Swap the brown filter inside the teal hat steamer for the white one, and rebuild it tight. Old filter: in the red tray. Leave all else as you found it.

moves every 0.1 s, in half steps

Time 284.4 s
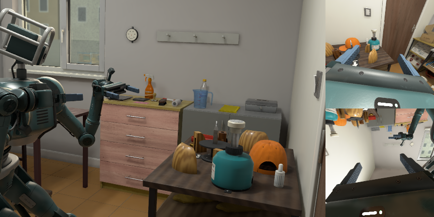C510 R427537499549506587413517547110e380606459 L462549617574507433433515428110e402616666

hold
R500496500 L500496500
R500486500e500486500 L500486500e500486500
R500472500e499472501 L500472500e497472500
R500460500e500460500 L500460500e499460499
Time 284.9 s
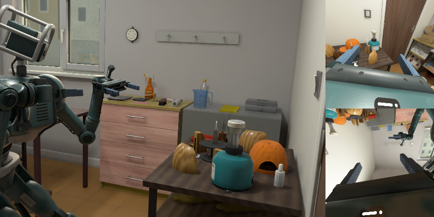C510 R427532499549506587413517547110e380602458 L462544617574507433433515428110e402613666

R500452500e502452496 L500452500e507452502
R500448500e502450493 L500448500e510450505
R500454500e502454496 L500454500e504454502
R500458500e500458500 L500458500e500458500
R500460500e501460501 L500460500e499460499
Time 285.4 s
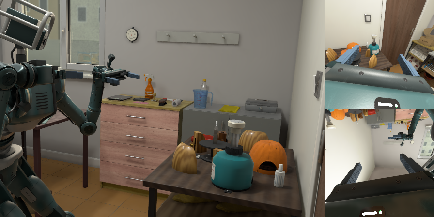C510 R427519499549506587413517547110e380589457 L462532617574507433433515428110e404600666

R500460500e501460501 L500460500e499460499
R500460500e499460501 L500460500e497460500
R500460500e499460501 L500460500e499460501
R500458500e500460500 L500458500e500458500
R500458500e500458500 L500458500e500458500
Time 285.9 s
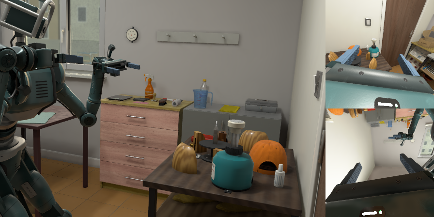C510 R427508499549506587413517547110e380578457 L462520617574507433433515428110e404589666

R500460500e499460501 L500460500e499460499
R500466500e498464504 L500464500e493464498
R500478500e498476510 L500476500e487474495
R500490500
hold
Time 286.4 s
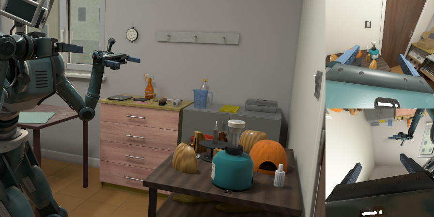C510 R427502499549506587413517547110e380571459 L462514617574507433433515428110e402581666

hold
hold
hold
hold
B506500501
B518500501
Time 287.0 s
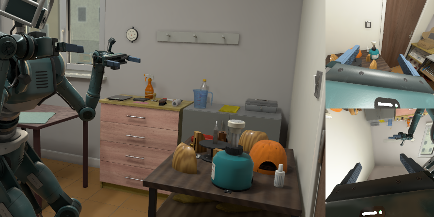C510 R428502499549506587413517547110e381571459 L463514617574507433433516427110e403581666

B531499502
B542499503
B551499504
B558499505
B563499505
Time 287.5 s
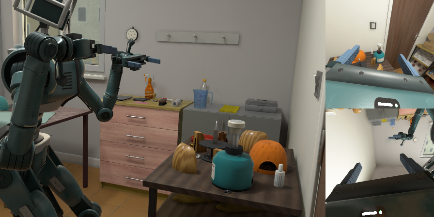C510 R456502501548506588413517546110e406571459 L489514619575507434434515426110e425581666

B565499505
B563500505
B559500505
B554499504
B545499504
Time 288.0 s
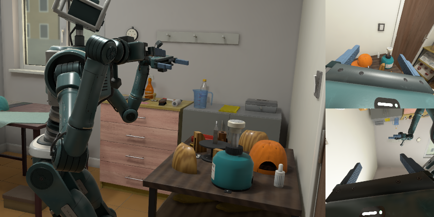C510 R490502503546506589412517544110e441571461 L521514622576507435435515425110e456581668

B534499503
B523500502
B510500501
hold
hold
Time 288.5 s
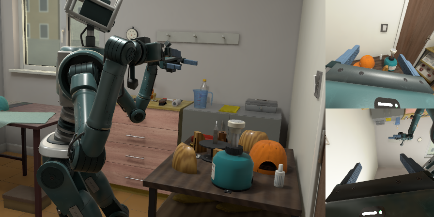C510 R498502504545506589412517544110e452571461 L528514623576507436436515425110e466581669

hold
hold
hold
hold
R520512498500500500468 L508508482503498506478
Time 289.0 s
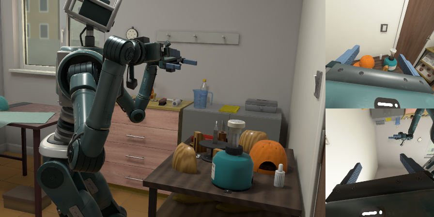C510 R498502504545506589412517544110e452571461 L528514623576507436436515425110e466581669

R541524497 L517516462507498510500
R557532494 L526522446508498514500
R567536493 L531524439509496516500
R580544492 L533530429512496519500
R587550491496502501500 L537534422512496522500e554476455
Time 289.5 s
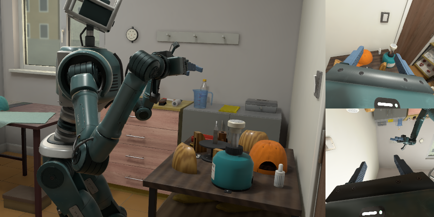C510 R517512502545506589412517544078e454573464 L537521606576525440436512424088e476577665

R594556490488506505500 L539536415513496523500e555474444
R594556490483512508500 L539536415513494523500
R587552488477516510500 L540536414513494523500
R578548488471518513500 L540536414513496523500
R567542487470520514500 L537534414513496523500
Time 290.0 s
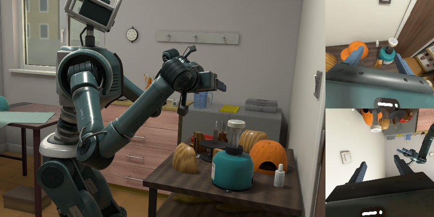C510 R540526500554527580416518551078e458567461 L548531583570548448438507422088e490568650

R557538488470520514500 L537536414515494525500e541454441
R550534486470520514500 L537536414515494525500e540444452
R546530488470520514500 L539536415513496523500e538434459
R541526489470520514500 L540534417510496523500e532438446
R537526487470520514500 L537534419510494523500e525438436
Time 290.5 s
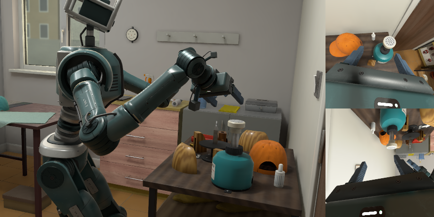C510 R553535497561555558423523559078e462554454 L559541560560569458440503420088e500553635

R536526486470520514500 L533532423512496522500e519436438
R534524487468520513500 L533528429511496520500e515432440
R536522489468520513500 L528522442508496517500e509438448
R536522489471520513500 L523518451505498514500e505444455
R533522489471518513500 L517516460505498512500e500450459
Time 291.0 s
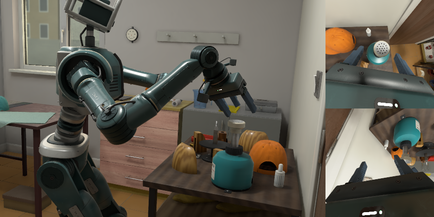C510 R563541494560575528431531565078e473546456 L566548544549581467443501418088e503536620

R530522488470518514500 L514512465504498510500e496456463
R532520490470520514500 L509506478e497474476
R533520489470520514500
R533520489470518514500 L501500501
R529518490473516512500
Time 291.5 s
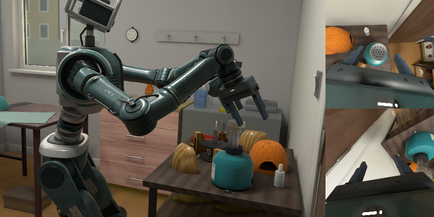C510 R572547490551586495437541566078e486542465 L568549540546583469444500417088e503530614

R516510494483510508500
R506504497
hold
hold
hold
L504514496500500500488
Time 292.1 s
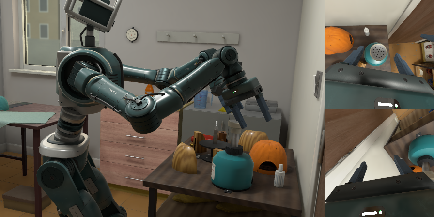C510 R573548490549587489438543566078e490541468 L568549540546583468443500418088e503530614

L512530492
L515542489e498506491
L513544491e499504496
L510540493e497508500
L504536496
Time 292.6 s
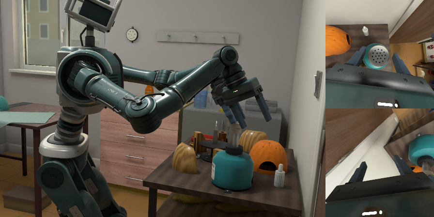C510 R573548490549587489438543566078e490541468 L571559538546583469443500418076e502532613

L501532499
L501526501
L501516501
L500504500
hold
hold
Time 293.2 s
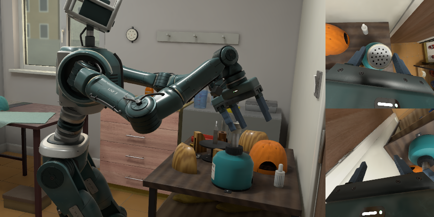C510 R573548490549587489438543566078e490541468 L571564538546583469443500418076e502535613

hold
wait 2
L500500500500500500460
L500500500500500500460
L500500500500500500460
L500500500500500500460
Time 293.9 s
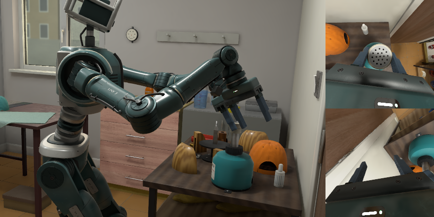C510 R573548490549587489438543566078e490541468 L571564538546583469444500417059e502535613

L500500500500500500490
L500500500500500500490
R500500500510522496500 L500496500500500500490
R500500500532560490500 L500488500
R500500500547584486500e501508504 L500478500
R500500500551592488500 L500474500
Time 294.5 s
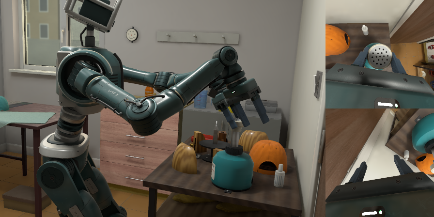C510 R573548490549586489470529591078e490543469 L571562538546583468443500418059e502534613

R499500499553594487500e500500500 L499476499
R500502500553594487500 L500472500
R500500500550594486500e499498499 L499464501
R500500500551594488500e501494499 L497460500
R500498500553594487500e499500499 L483462502
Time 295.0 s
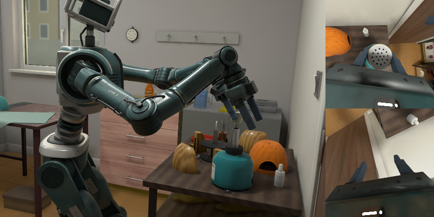C510 R573548490549586488546486588078e490543469 L571554538546583469443500417059e502529612

R500500500553594487500e500502500 L457472504
R499500501553594487500e500500500 L433482510
R500500500552596485500e499498499 L416492512
R500500511541578492500e506492503 L406504513501502501500
R497502532522546504500e517484512 L400518513
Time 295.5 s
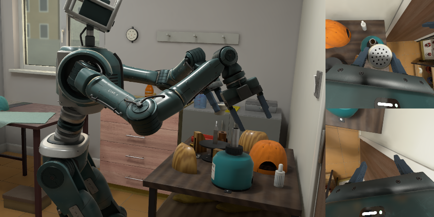C510 R573548491548587489587452503078e490543469 L553549540547583468443501418059e504533622

R496504555512522513500e530474524 L403532513500502503500
R497506571509518519500e536468533 L408544512
R496508578510520523500e541464541 L415556511500502503500
R494508588512520525500e542454546 L420566511
R495508592512522525500e542450551 L427572510501502501500
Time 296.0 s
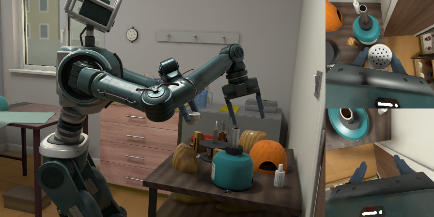C510 R572550510529595490593469480078e500533479 L529561543545583468442500419059e502545629

R494506593512524525500e539454557 L429576509500502500500
R492508592513522526500e532460558 L436582507
R494508590513522526500e530460562 L444586508
R495512580511520520500e523470558 L454592507
R496520564509516516500e515484543 L466596504
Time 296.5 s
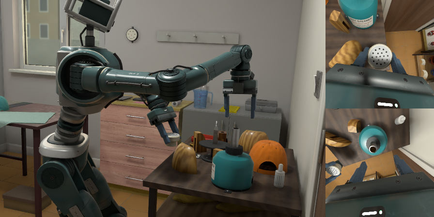C510 R570552532507600496591492460078e509522495 L514581545545583467441500419059e497560634

R497528541507510510500e510494526 L479594503
R498536518 L490590501500502500500
R500534503501500501500 L497580500
R501518499 L500568500
L500552500
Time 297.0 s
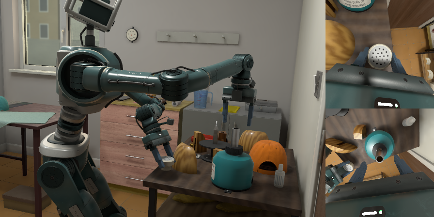C510 R569560539500600500589500454078e510524498 L510605545545583467441500419059e491569637

L500540500
L500532500
L500524500
L500514500
L499510501
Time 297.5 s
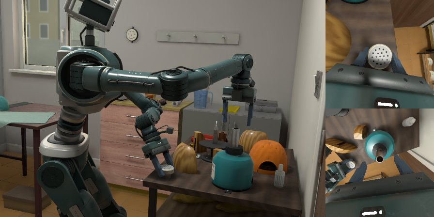C510 R569560539500600500589500454078e510524498 L510613545546583467441500419059e489571638

hold
hold
hold
L500500500500500500500
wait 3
R500500500500500500493 L500500500500500500518
hold
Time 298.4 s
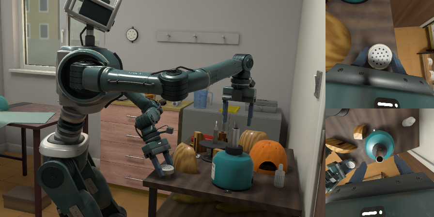C510 R569560539500600500589500454078e510524498 L510613545546583467441500419059e489571638

hold
hold
hold
R500518500500504500500 L500492500
R499542499500512500500 L499478501501500501500
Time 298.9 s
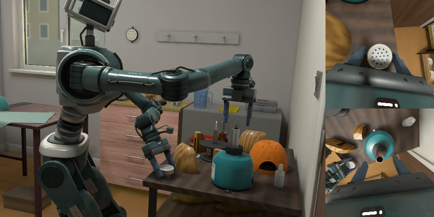C510 R569561539500600500588500453071e510524498 L510613545546583467441500419077e489571638

R497562497500516500500 L499458501
R497572497500518500500 L500442500
R499566499500516500500 L504424502
R499556501500512500500 L510410502501504501500
R500544500499508499500 L514400501503506503500
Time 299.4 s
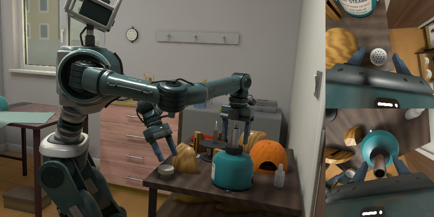C510 R569578539500600500581500441071e509533496 L511595545544583467440500420077e494565636

R500536500499506499500 L518398502504506504500
R500522500501504499500 L520396504504506504500
R500510500 L520402504504508504500
L521414502503508503500
L522430504503508503500
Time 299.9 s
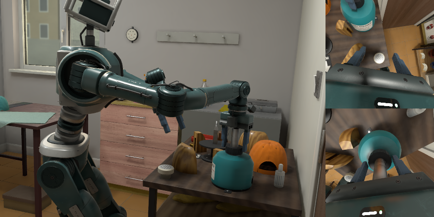C510 R569583539500600500579500438071e508535495 L516569546539586467435500424077e501551633

L522442504504508504500
L521450502504506504500
L515468502503504503500
L506488500
hold
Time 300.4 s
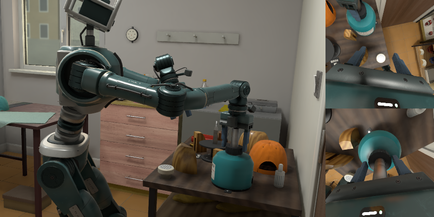C510 R569583539500600500579500438071e508535495 L520558547534588467431500428077e503543632

hold
R500500500500500500460
R500500500500500500460
R500500500500500500460
R499500501500500500490
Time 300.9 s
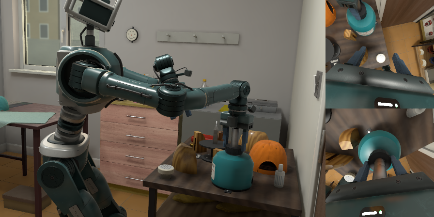C510 R569583539500600500579500438060e508535495 L520558547535588467431500428077e503543632

R499500501499500501490
R499500501499468501490
R499500501501422501500
R499498501500394503500
R499498501500388503500
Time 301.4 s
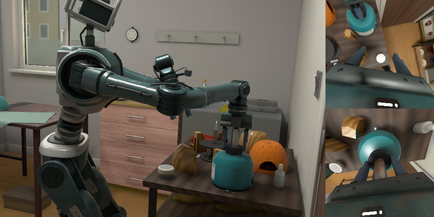C510 R569583539501600500596499471060e508534495 L520558547535588467431500428077e503543632

R499498501500388503500
R499498501501388504500
R499498501500386506500
R499498501500388506500
R499498501497388506500 L501500501
